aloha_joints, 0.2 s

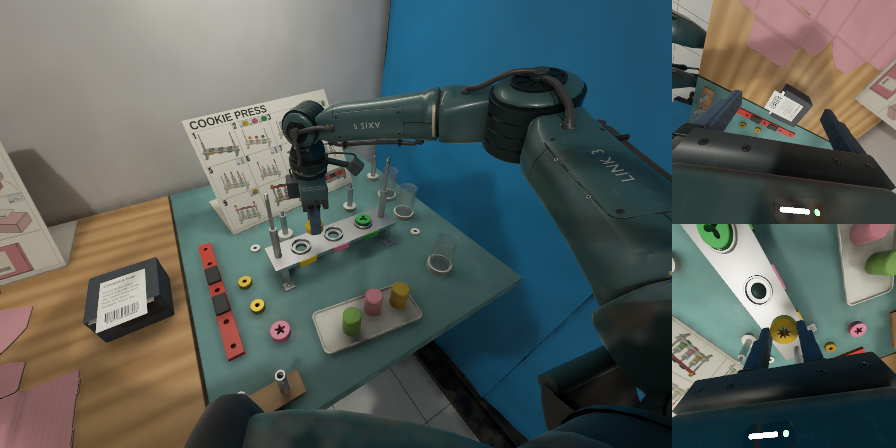R joints 100 24 -108 77 -78 79 -33, 539 -126 130, -1 -1 -100, -99 12 1, 35. L joints 119 63 -99 99 -74 104 -24, 431 340 295, 0 0 -100, 88 48 0, 110. Torso joints 375. Base. Head -19 41. Camera 109 -27 511, 71 -24 -66, -33 -95 0
[2.082, 1.106, -1.737, 1.731, -1.295, 1.822, -0.426, 1.00, 1.748, 0.422, -1.894, 1.349, -1.354, 1.380, -0.573, 0.32, 0.375, 0.000, 0.000, 0.000, -0.332, 0.721]

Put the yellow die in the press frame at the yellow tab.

[2.082, 1.105, -1.736, 1.731, -1.294, 1.822, -0.424, 1.00, 1.707, 0.339, -1.886, 1.261, -1.357, 1.360, -0.558, 0.27, 0.375, 0.000, 0.000, 0.000, -0.334, 0.721]
